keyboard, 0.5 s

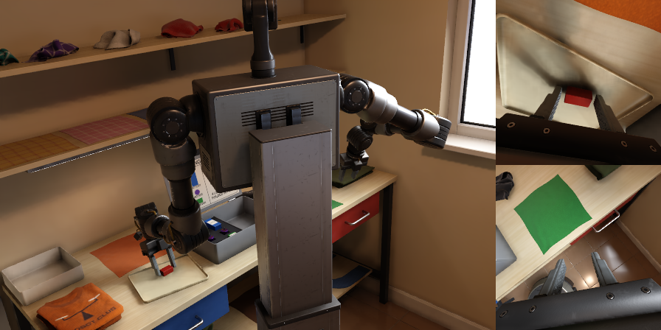R 348 762 1750, -14 90 40, 95 0 32, 46. L -362 943 1445, 22 95 -22, 70 0 72, 58. Base. Camera 1746, -3 36 93, 100 7 0

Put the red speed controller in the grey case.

L> x22
